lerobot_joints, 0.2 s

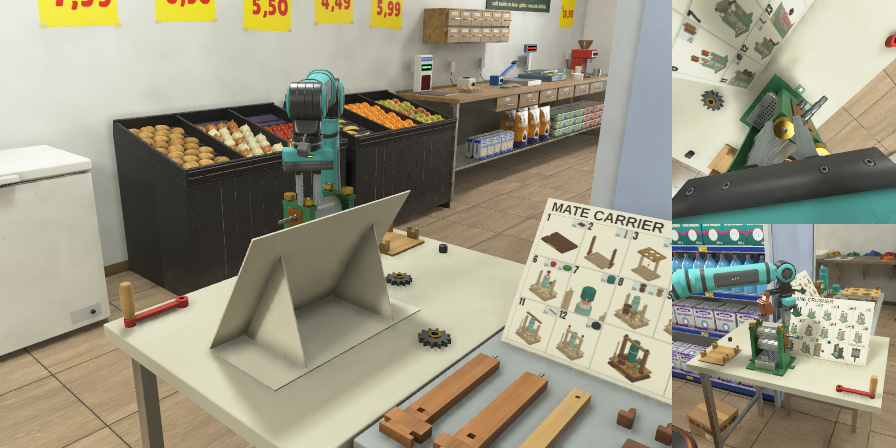R joints 29 13 76 0 90 167, 698 -354 1033, 0 0 -100, -27 -96 0, 25. Base. Camera 1889 -863 1401, -85 42 -31, 44 90 0
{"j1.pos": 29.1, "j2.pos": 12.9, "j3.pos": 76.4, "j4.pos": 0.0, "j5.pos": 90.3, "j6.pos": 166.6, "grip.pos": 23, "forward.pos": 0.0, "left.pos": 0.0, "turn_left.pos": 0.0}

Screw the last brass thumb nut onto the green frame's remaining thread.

{"j1.pos": 29.1, "j2.pos": 12.9, "j3.pos": 76.4, "j4.pos": 0.0, "j5.pos": 90.4, "j6.pos": 166.9, "grip.pos": 33, "forward.pos": 0.0, "left.pos": 0.1, "turn_left.pos": 0.0}
